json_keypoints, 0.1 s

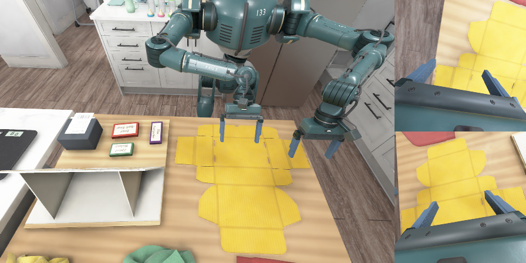R 550 -3 146, 57 3 -82, 5 -100 0, 110. L 598 221 153, 27 1 -96, 5 -100 0, 110. Base. Camera 954 -128 660, -64 -4 -77, -7 100 2
{"right": {"points": [481.4, -5.6, 244.3, 546.7, 62.4, 145.6, 552.8, -67.4, 145.8]}, "left": {"points": [564.6, 219.5, 268.2, 600.6, 156.3, 152.7, 594.5, 286.2, 152.9]}, "base": [0.0, 0.0, 0.000]}

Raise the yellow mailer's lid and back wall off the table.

{"right": {"points": [494.7, -3.8, 232.6, 561.8, 44.1, 134.5, 566.0, -45.8, 134.7]}, "left": {"points": [558.5, 217.1, 255.5, 592.5, 174.0, 139.7, 588.3, 263.9, 140.0]}, "base": [-0.1, -0.2, 0.000]}
